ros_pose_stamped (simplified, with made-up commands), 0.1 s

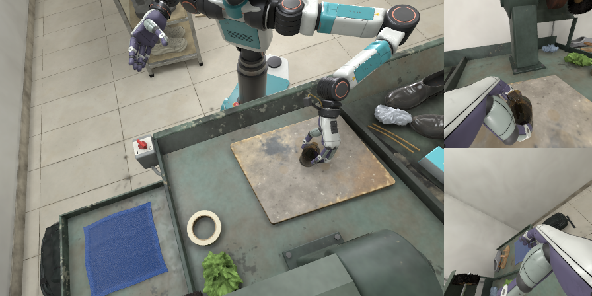R 549 -65 402, 73 67 -10, 60 -71 -38, 93, tips 15 -10 122, 21 103 119, 4 105 123, -13 105 119, -28 101 98. L 494 432 79, 40 -33 -85, -63 -78 1, 47, tips 16 -15 122, 21 -77 123, 4 -77 123, -12 -71 119, -28 -73 108. Camera 952 431 904, -38 -30 -87, -45 89 -11
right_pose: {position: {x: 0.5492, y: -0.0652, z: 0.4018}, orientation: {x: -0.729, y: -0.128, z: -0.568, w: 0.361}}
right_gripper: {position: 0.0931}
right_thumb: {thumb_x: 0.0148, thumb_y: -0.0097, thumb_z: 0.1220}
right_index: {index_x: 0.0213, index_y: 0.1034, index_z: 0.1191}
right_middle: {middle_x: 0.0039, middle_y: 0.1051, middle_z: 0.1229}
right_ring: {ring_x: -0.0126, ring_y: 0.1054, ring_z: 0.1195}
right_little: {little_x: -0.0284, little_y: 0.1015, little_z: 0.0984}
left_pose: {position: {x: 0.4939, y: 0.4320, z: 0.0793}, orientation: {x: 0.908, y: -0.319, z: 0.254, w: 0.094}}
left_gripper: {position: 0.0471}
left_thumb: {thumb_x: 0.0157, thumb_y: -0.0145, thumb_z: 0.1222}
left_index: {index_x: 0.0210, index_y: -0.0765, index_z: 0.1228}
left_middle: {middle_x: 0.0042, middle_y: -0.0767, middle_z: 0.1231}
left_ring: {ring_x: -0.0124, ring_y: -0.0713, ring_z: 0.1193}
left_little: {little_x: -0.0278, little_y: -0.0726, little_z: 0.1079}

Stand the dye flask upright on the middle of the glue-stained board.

right_pose: {position: {x: 0.5490, y: -0.0654, z: 0.4020}, orientation: {x: -0.729, y: -0.129, z: -0.568, w: 0.361}}
left_pose: {position: {x: 0.4940, y: 0.4323, z: 0.0744}, orientation: {x: 0.909, y: -0.318, z: 0.254, w: 0.094}}
left_gripper: {position: 0.0321}
left_thumb: {thumb_x: 0.0157, thumb_y: -0.0306, thumb_z: 0.1192}
left_index: {index_x: 0.0204, index_y: -0.0714, index_z: 0.1225}
left_middle: {middle_x: 0.0048, middle_y: -0.0666, middle_z: 0.1207}
left_ring: {ring_x: -0.0124, ring_y: -0.0710, ring_z: 0.1192}
left_little: {little_x: -0.0277, little_y: -0.0726, little_z: 0.1080}
